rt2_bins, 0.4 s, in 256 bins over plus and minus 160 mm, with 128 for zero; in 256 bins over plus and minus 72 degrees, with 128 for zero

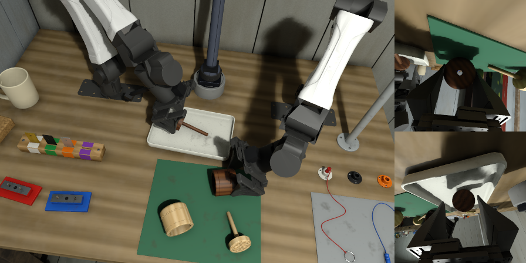R 176 -81 40, 9 58 -81, -99 12 -2, 72. L 340 92 34, 16 -76 -63, 98 20 1, 64. Camera 704 7 741, -58 -3 -81, -11 99 5

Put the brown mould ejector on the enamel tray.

0 123 113 173 133 124 128 13 128 128 128 128 128 128 54
